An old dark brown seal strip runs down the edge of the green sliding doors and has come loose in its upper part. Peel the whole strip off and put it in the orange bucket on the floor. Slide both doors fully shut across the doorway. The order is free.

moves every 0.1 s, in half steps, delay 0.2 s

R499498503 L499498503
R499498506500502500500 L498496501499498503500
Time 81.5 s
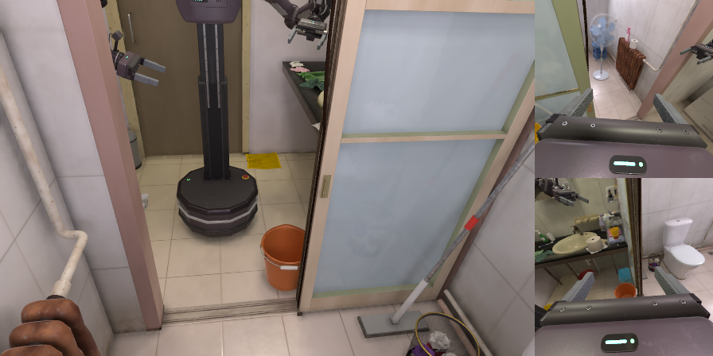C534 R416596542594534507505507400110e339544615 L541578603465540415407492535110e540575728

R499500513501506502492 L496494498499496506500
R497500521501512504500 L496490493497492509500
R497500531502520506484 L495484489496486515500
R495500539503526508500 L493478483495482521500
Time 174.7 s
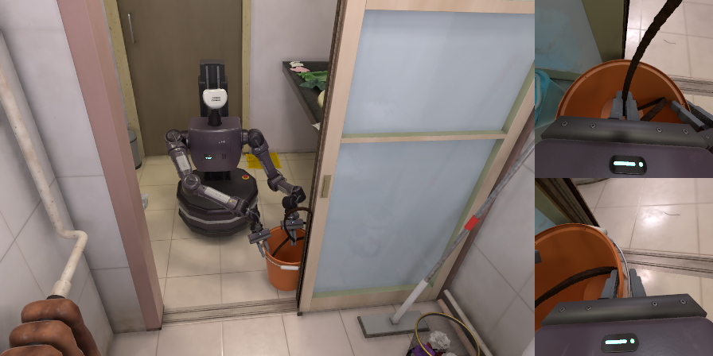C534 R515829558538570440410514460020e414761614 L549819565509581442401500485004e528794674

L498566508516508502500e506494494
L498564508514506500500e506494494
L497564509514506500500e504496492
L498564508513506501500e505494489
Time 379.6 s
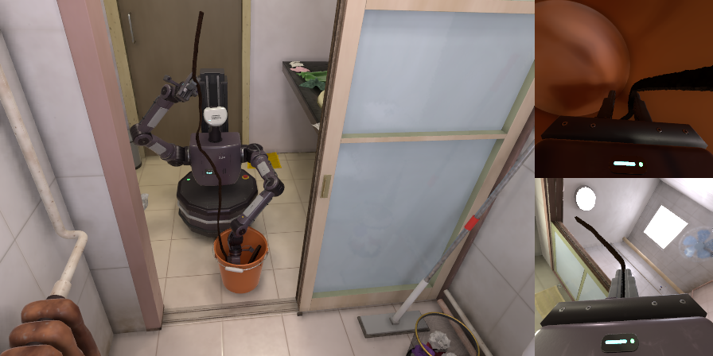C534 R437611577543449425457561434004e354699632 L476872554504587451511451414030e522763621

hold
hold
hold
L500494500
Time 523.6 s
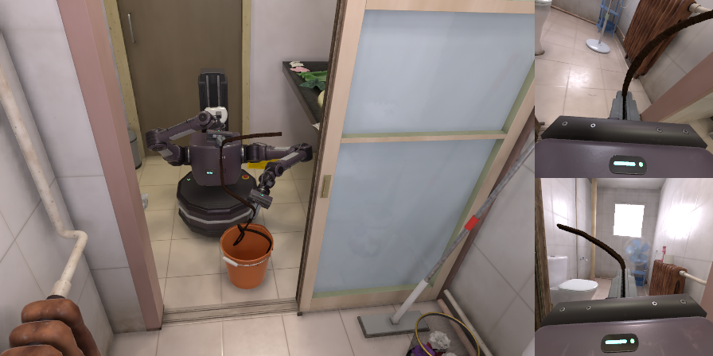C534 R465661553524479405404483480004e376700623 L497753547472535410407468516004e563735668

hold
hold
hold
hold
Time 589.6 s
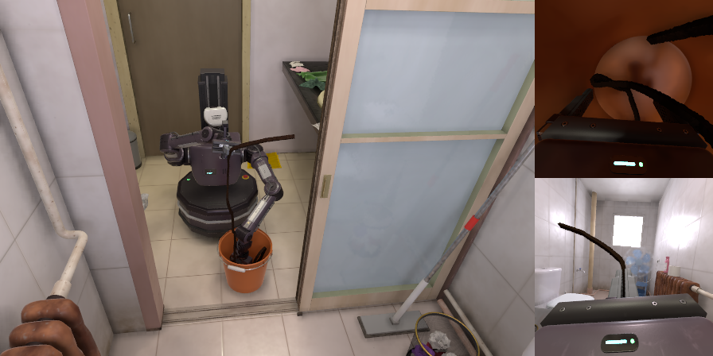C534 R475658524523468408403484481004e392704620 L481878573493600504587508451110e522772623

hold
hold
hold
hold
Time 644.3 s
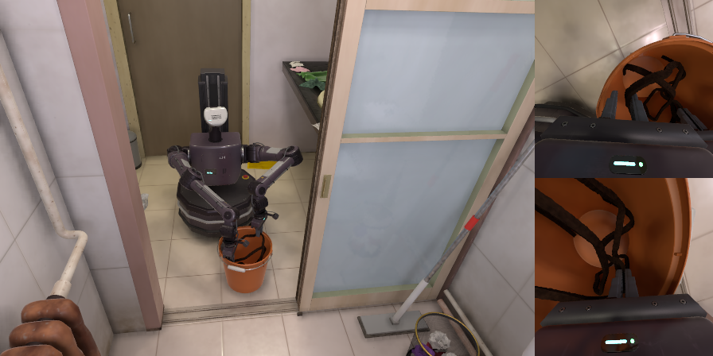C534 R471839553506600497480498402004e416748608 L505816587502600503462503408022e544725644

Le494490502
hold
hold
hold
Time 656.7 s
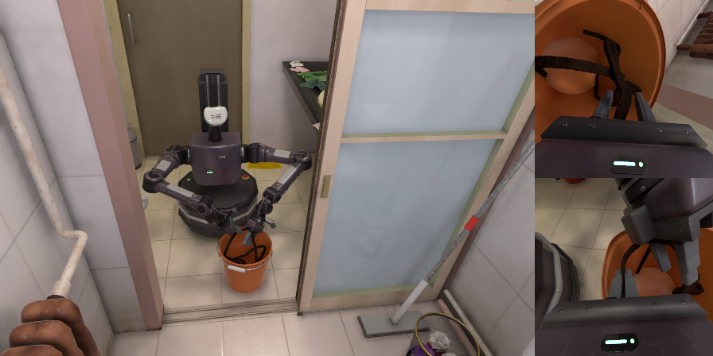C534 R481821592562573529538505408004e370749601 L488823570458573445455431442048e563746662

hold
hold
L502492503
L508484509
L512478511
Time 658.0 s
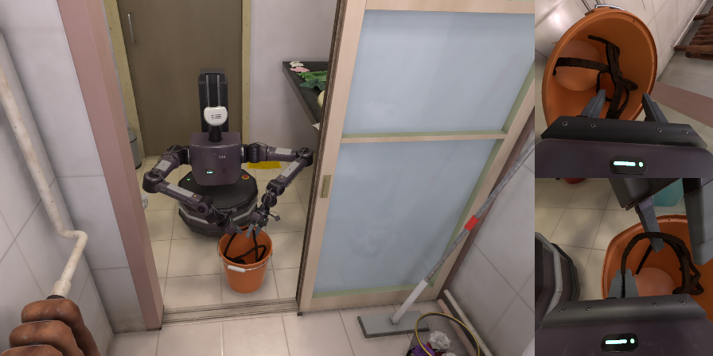C534 R481821592562573529538505408004e370749601 L494813575458573445456431442066e566746673

hold
L508484512
L515470522
L518464527
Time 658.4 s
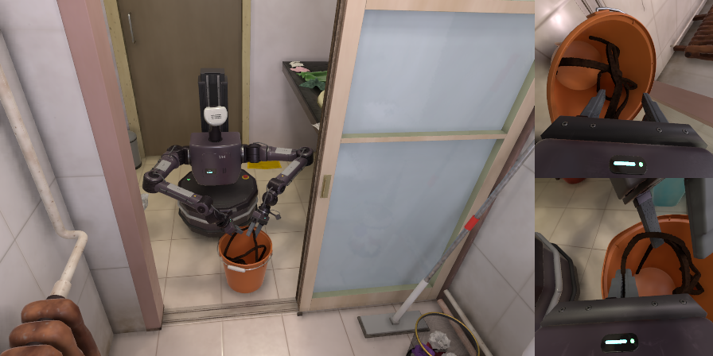C534 R481821592562573529538505408004e370749601 L495812576458573445456431442066e566746675

L517466525
L517466525
R498500501 L520466523
R501508502498506508500 L541458504
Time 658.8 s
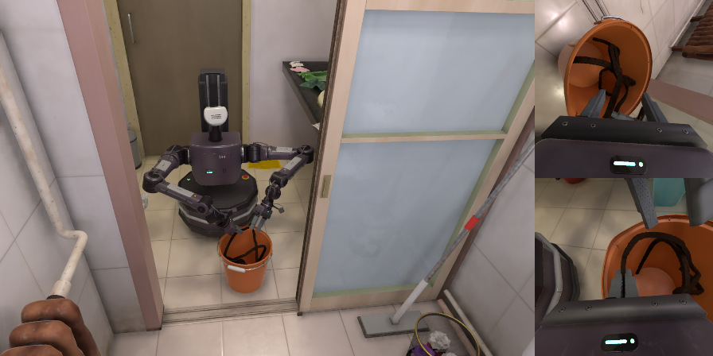C534 R481821592562573529538505408004e370749601 L499805582458573445456431442066e568748683

R505516504498512516500 L560452486
R507518503496514519500 L569448477
R507518503496516519500 L569450477
R507518503496516519500 L568450476
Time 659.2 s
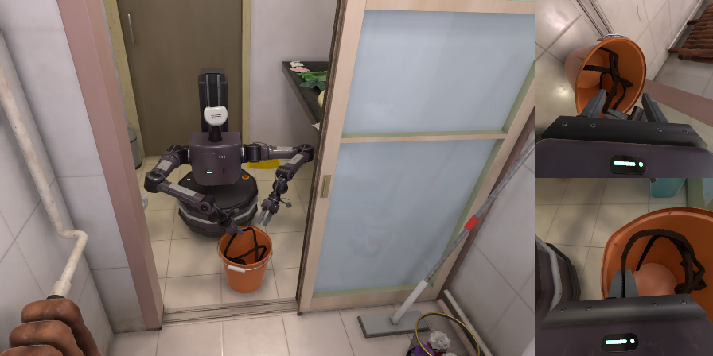C534 R482824593556579524531507405004e374748600 L511795580458573445456431442066e568748687

R505518504496516519500 L562452477
R505518504495514518500 L537470487
R505518504495514518500 L512488497
R505518504496516519500
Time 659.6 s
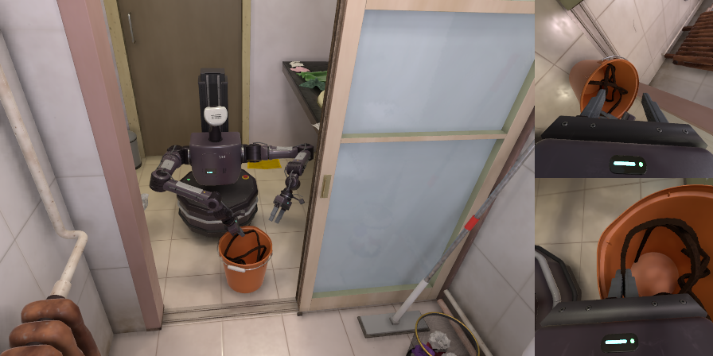C534 R484828593546587516519508402004e381746600 L523786576458573446456431443066e568747686

R505518504496516519500
R505518504496516519500
R505516504498514518500
R505516504498514518500
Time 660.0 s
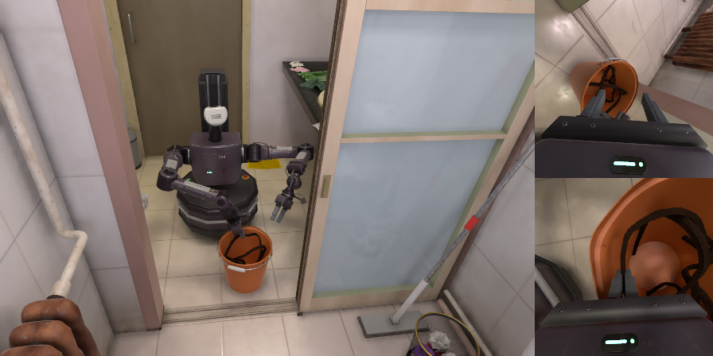C534 R485833594534593509506507400004e390745601 L524786576458573445456431442066e568747686

R505516504495514518500
R502508503496510512500
hold
hold
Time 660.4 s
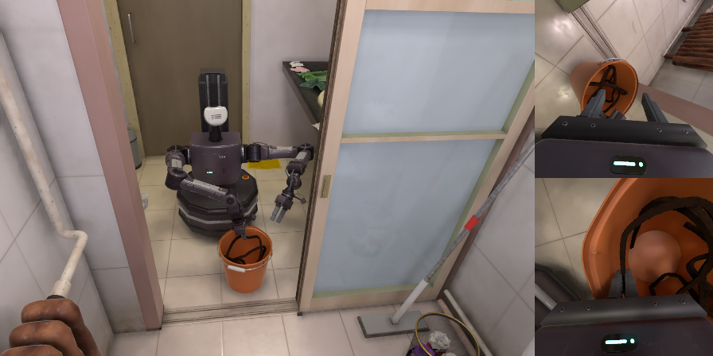C534 R486836595524597504497505400004e400744602 L524786576458573445456431442066e568747686

R500500500
hold
R501500502500492500500
R503500501497484499500
R504502499496482501500
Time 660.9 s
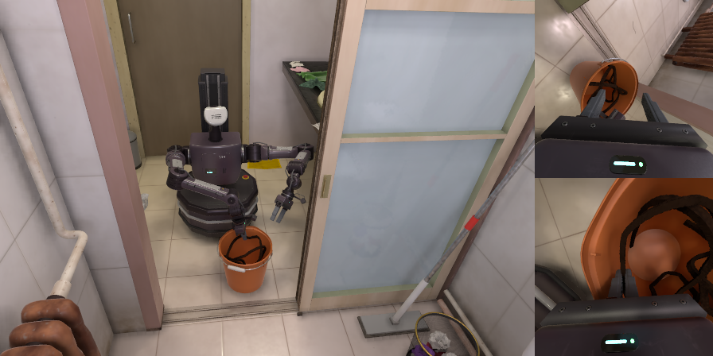C534 R486836595523597505499506400004e400744602 L524786576458573445456431442066e568747686

R503502501497480502500
R503500501497480502500
R504500499496480501500
R503500501497480499500
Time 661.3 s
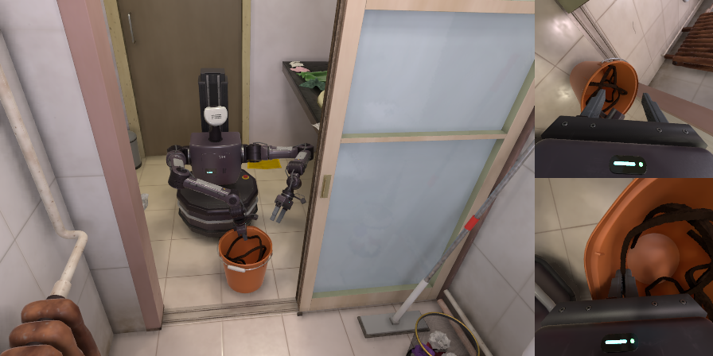C534 R487837595521598506513503401004e403743603 L524786576458573445456431442066e568747686

R503500501498480501500
R502502499497480502500
R503502501497480502500
R503500501497480499500
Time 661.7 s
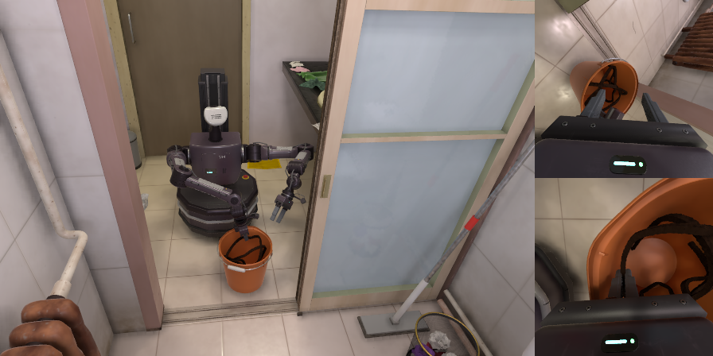C534 R488837595520598507528501404004e405742604 L524786576458573445456431442066e568747686

R504500499497480499500
R503502498497480502500
R503502501497480502500
R503500501497480502500
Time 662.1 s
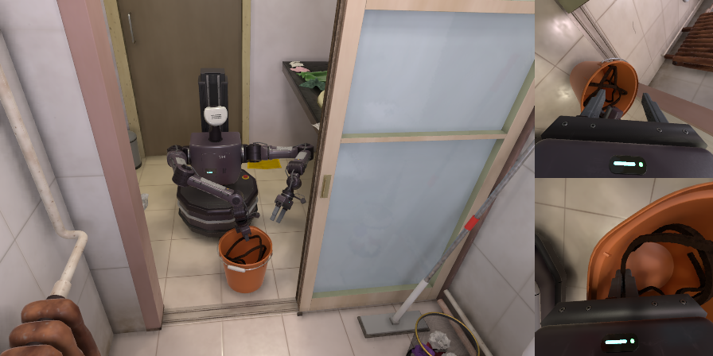C534 R489838594518598507542499409004e408741606 L524786576458573445456431442066e568747686

R502500499496480501500
R503500501497480499500
R504502502498480501500
R504502499497480502500
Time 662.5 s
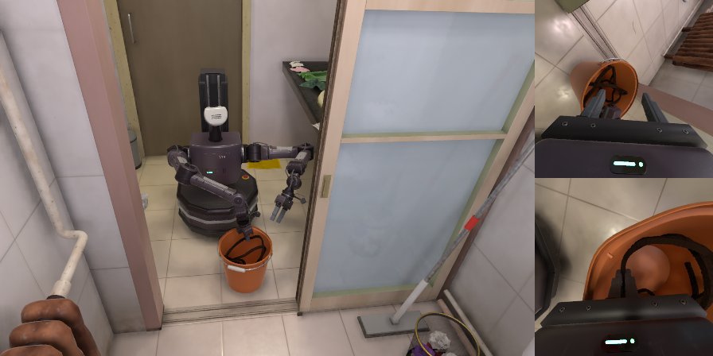C534 R489838594516598507555497417004e411739607 L524786576458573445456431442066e568747686

R503500498497480502500
hold
R500498500499496498500
hold
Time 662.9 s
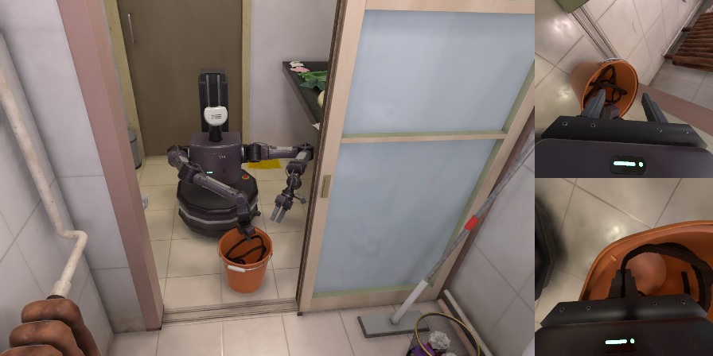C534 R490839594513599508565497424004e414739609 L524786576458573445456431442066e568747686

hold
R502500506500494500500
R505500511500490500500
R506500513500488500500
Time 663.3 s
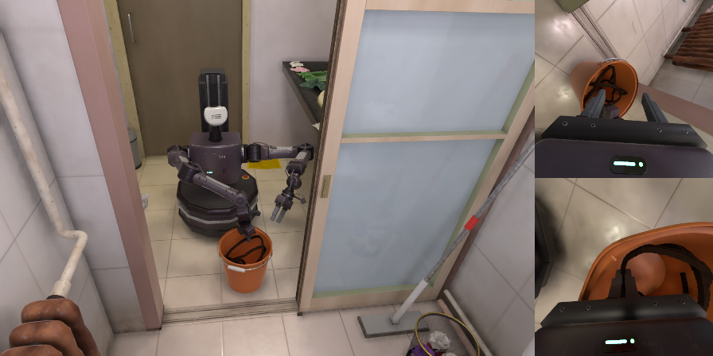C534 R490839594514599508566496425004e414739608 L524786576458573445456431442066e568747686

R506500513500488500500
R504500509500492500500
hold
hold
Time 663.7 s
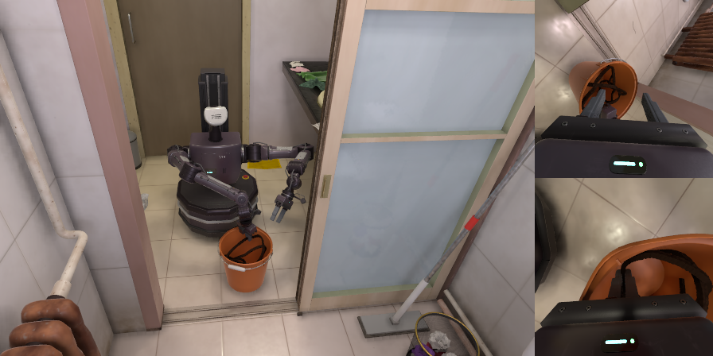C534 R492839596513599508571496430004e416738609 L524786576458573445456431442066e568747686

R500498500500498500510
R500500500500498500509
hold
R499498503
R500498500500500500506
R501498497
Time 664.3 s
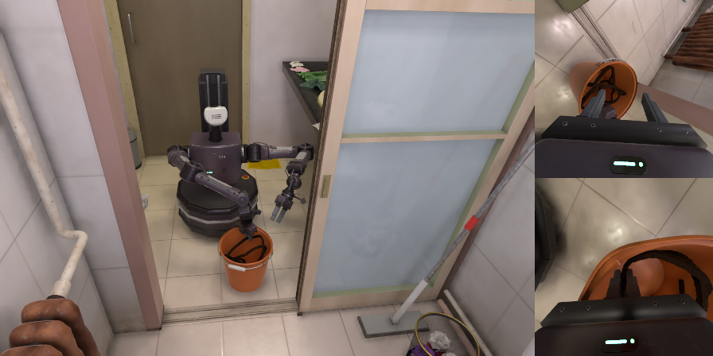C534 R492839597513599508572496431013e416738609 L524786576458573445456431442066e568747686

R503498498500500500513
R505498497
R505498497
R502498496
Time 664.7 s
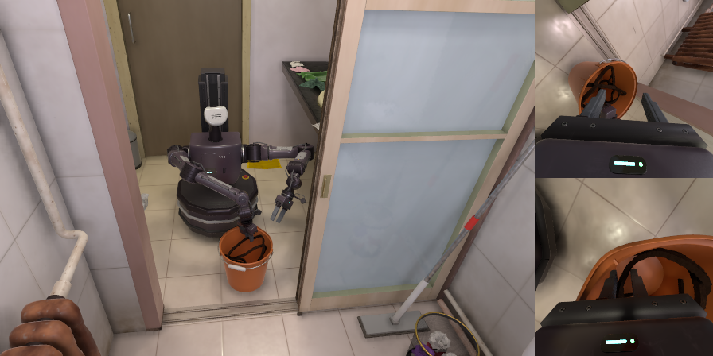C534 R492839596513599508572497431026e417738610 L524786576458573445456431442066e568747686

hold
R500500500
hold
R498498501
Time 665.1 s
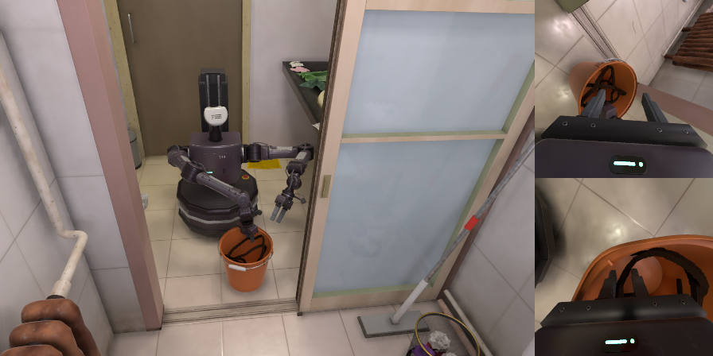C534 R493839595513599509572497431026e417739610 L524786576458573445456431442066e568747686

R498490501
R501484502
R499482503
R499480503
R498480501
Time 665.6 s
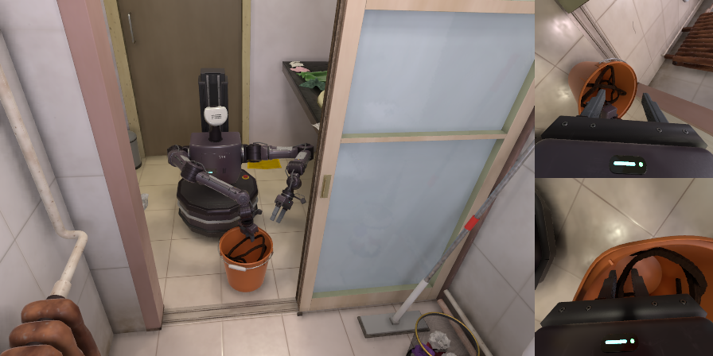C534 R493837596513599509572497431026e417737610 L524786576458573445456431442066e568747686

R499482503
R499482503
R499480503
R501470504
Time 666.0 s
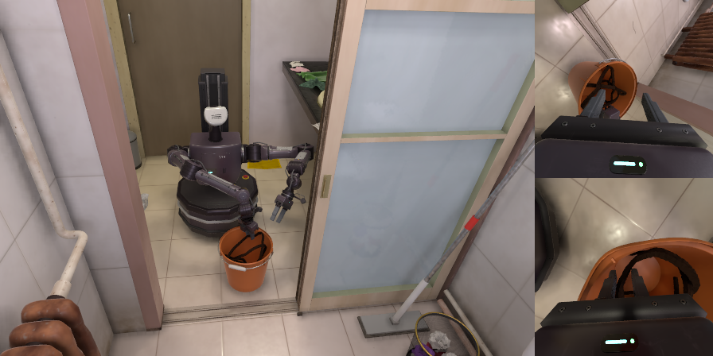C534 R493833596513599508572497431026e416735611 L524786576458573445456431442066e568747686

R501458504
R501454504
R499452506
R499446506
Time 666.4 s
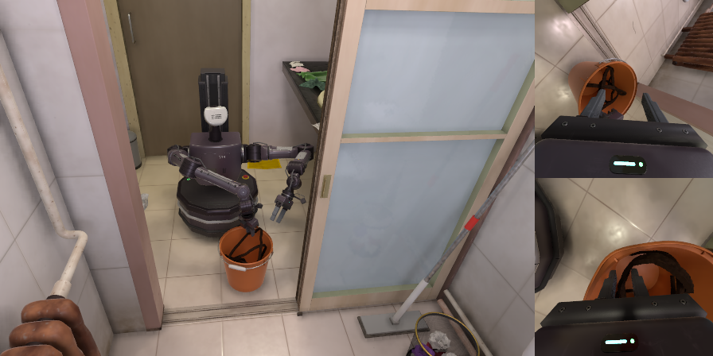C534 R493826597513599508572496431026e415730611 L524786576458573445456431442066e568747686

R498440501
R500436500
R498440501
R499462503
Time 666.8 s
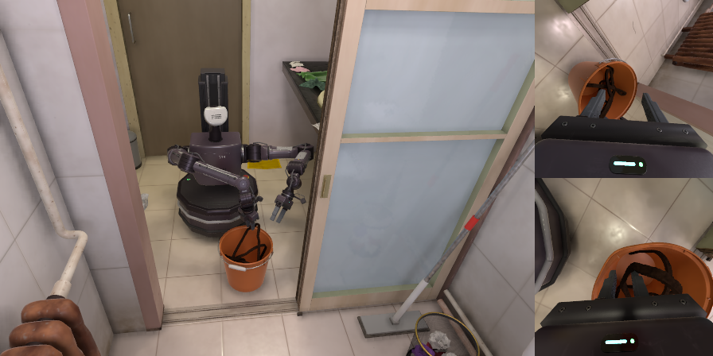C534 R493814597513599508572496431026e413723614 L524786576458573445456431442066e568747686

hold
hold
hold
hold
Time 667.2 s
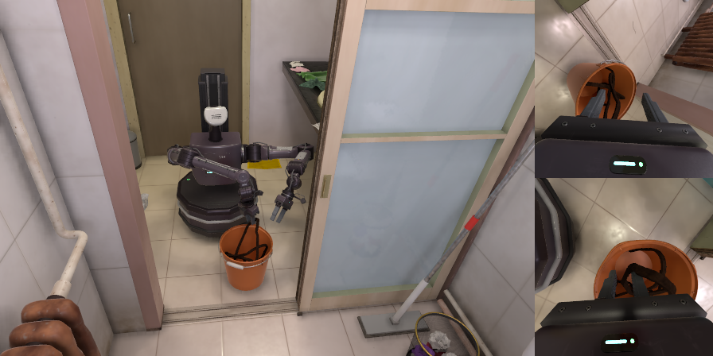C534 R493808597513599508572497431026e413721615 L524786576458573445456431442066e568747686

hold
hold
hold
hold
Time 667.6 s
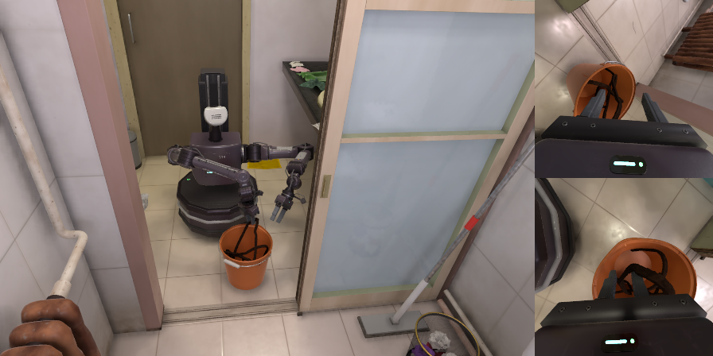C534 R493808597513599509572497431026e413721615 L524786576458573445456431442066e568747686

hold
hold
R500500500507500493500
R499502498513498487500
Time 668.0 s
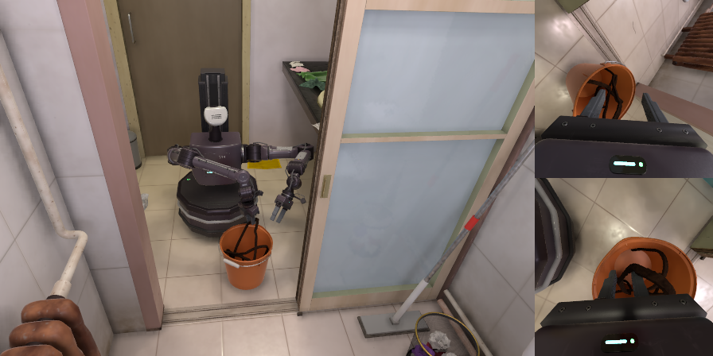C534 R493808597513599509572497431026e413721615 L524786576458573445456431442066e568747686

R499504498516498484500
R499504503516498484500
R498504501516498484500
R500504500516498484500
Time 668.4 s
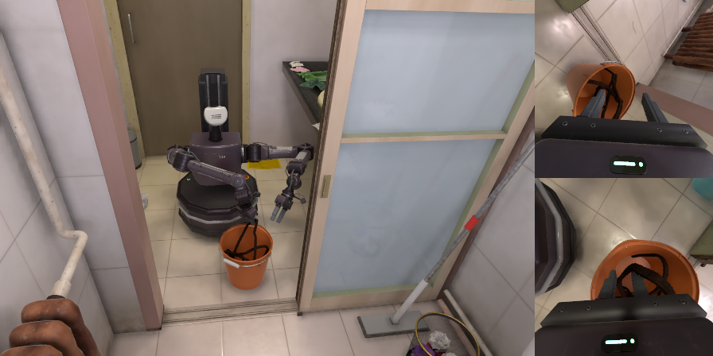C534 R493809597523595519572496431026e406725610 L524786576458573445456431442066e568747686

R501504502516498484500
R502500503516498484500
R502498503516498484500
R501498502516498484500
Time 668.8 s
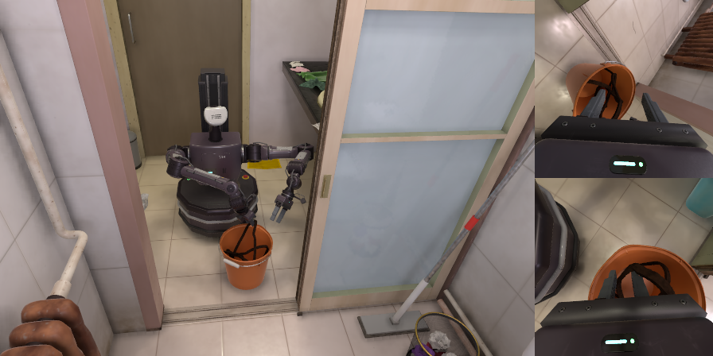C534 R494810597534589531573496432026e400731605 L524786576458573445456431442066e568747686

R501500502516498484500
R501498502514498485500
R502498503508498490500
R499498503502500496500
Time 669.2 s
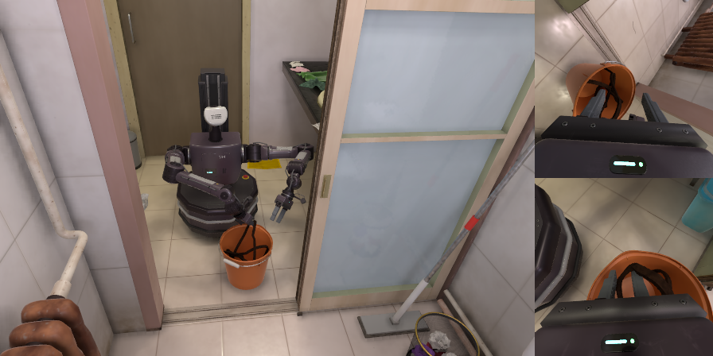C534 R494810598543580542574496432026e395737603 L524786576458573445456431442066e568747686

hold
hold
R500498500500500500490
R500498500500500500490
R498498501500500500490
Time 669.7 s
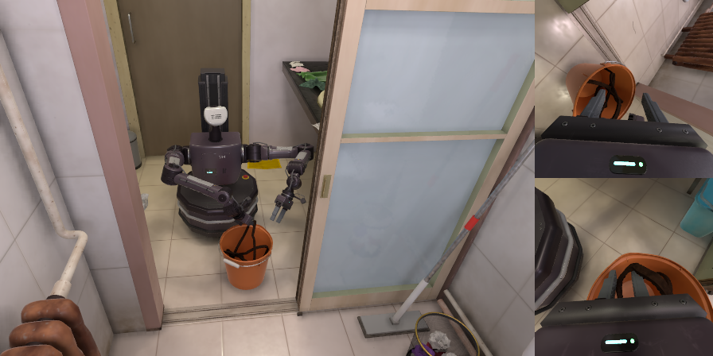C534 R494810598544579543574496432026e394738602 L524786576458573445456431442066e568747686

hold
R498498501500500500491
R500498500500500500492
R500500500500500500492
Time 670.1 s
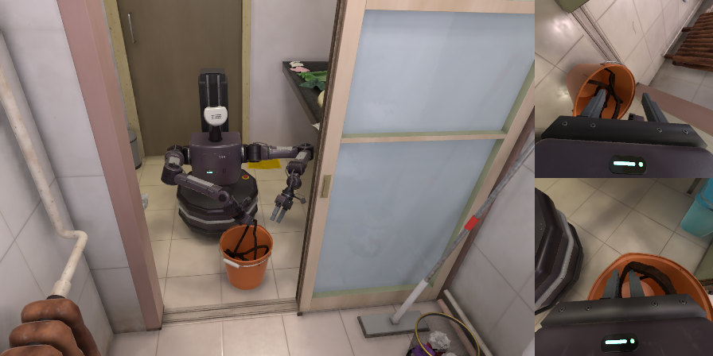C534 R494810598544579543573496432016e394738602 L524786576458573445456431442066e568747686

hold
R498498501499500498495
hold
hold
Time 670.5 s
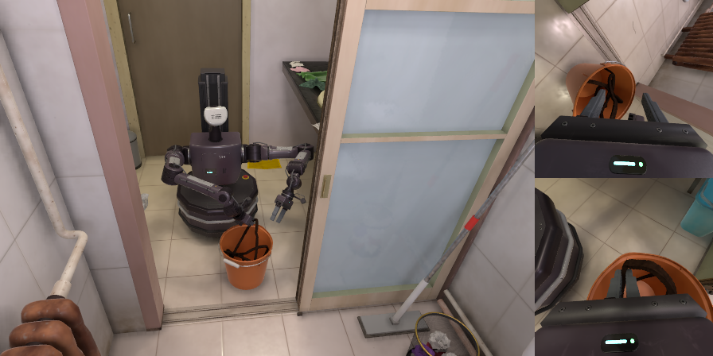C534 R494810598544579543573496432007e394738602 L524786576458573445456431442066e568747686

hold
hold
hold
R502508499503510501500
R503518498504520502500
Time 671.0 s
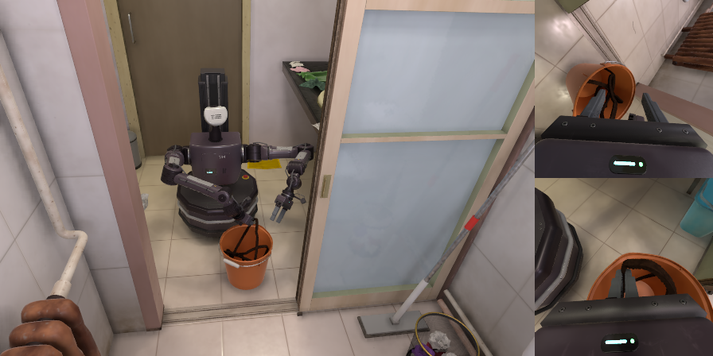C534 R494810598544579543573496432004e394738602 L524786576458573445456431442066e568747686

R503520498504524502500
R503518498504524502500
R503520498504522502500
R503520498504522502500
